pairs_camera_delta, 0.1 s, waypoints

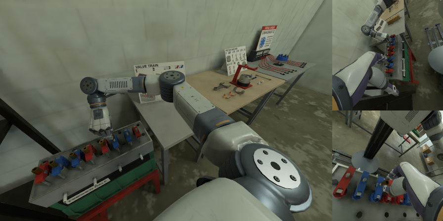R -249 114 505, 1 78 63, 30 60 -74, 4, tips 15 33 124, 16 59 126, 7 45 62, -11 43 56, -22 41 51. L -449 170 155, 0 76 65, -50 56 -66, 96, tips 15 12 123, 21 -106 124, 4 -106 125, -13 -107 122, -28 -104 102. Base. Head -40 40. Camera 549, 0 -76 -65

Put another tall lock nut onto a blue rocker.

R: position x=+0 y=+3 z=+3 rotation rx=+0.6 ry=+0.0 rz=+0.0 grip=-4 thumb thumb_x=+2 thumb_y=+17 thumb_z=-6 index index_x=+3 index_y=-18 index_z=-7 middle middle_x=+0 middle_y=+0 middle_z=+0 ring ring_x=+1 ring_y=+0 ring_z=+0 little little_x=+1 little_y=-1 little_z=+1 | L: position x=+0 y=+0 z=+0 | base forward=+0 left=+0 turn_left=+0.0 | head pan=+0.2 tilt=+0.1
